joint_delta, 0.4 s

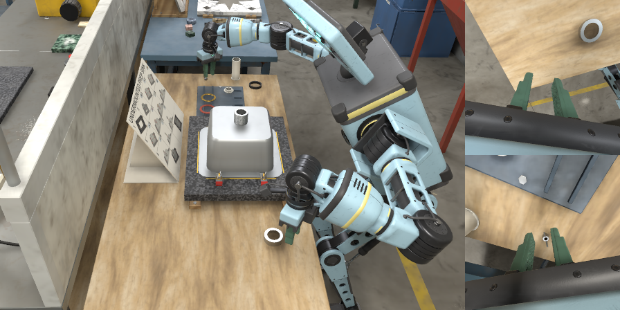R joints 122 56 -97 46 -88 82 -136, 592 -611 47, 4 -6 -100, 82 58 0, 26. L joints 150 92 -96 116 99 -109 -6, 371 485 191, 0 0 -100, -53 -85 0, 31. Torso joints 316. Base. Camera 584 1241 1076, -5 -77 -63, -100 4 3

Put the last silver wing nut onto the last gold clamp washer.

R501502500506499500504500 L500502500499499500498500 B504481500
